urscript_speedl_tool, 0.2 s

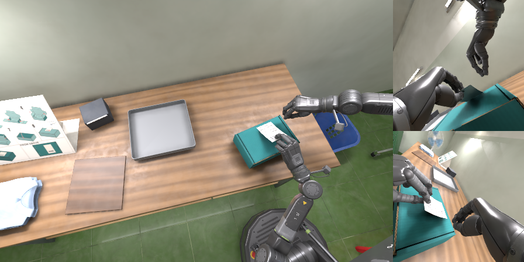R 376 774 440, -33 94 9, -91 -34 25, 0, tips 15 42 124, 23 51 125, 7 51 125, -10 41 61, -22 40 55. L 327 784 341, -37 47 80, 19 88 -43, 0, tips 15 -40 124, 23 -51 125, 6 -52 124, -10 -43 56, -22 -42 51. Base. Camera 910, -2 90 43, 100 3 0

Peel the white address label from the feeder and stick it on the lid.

speedl(in_tool([0.059, 0.084, 0.065, 0.00, 0.00, 0.00]), a=5) # right
rq_move(255) # right
set_thumb([0.000, 0.000, 0.000]) # right
set_index([0.000, 0.000, 0.000]) # right
set_middle([0.000, 0.000, 0.000]) # right
set_ring([0.000, 0.000, 0.000]) # right
set_little([0.000, 0.000, 0.000]) # right
speedl(in_tool([-0.002, 0.065, 0.003, -0.16, 0.01, -0.01]), a=5) # left
rq_move(255) # left
set_thumb([0.000, 0.000, 0.000]) # left
set_index([0.000, 0.000, 0.000]) # left
set_middle([0.000, 0.000, 0.000]) # left
set_ring([0.000, 0.000, 0.000]) # left
set_little([0.000, 0.000, 0.000]) # left
set_base([0.000, 0.000, 0.00])
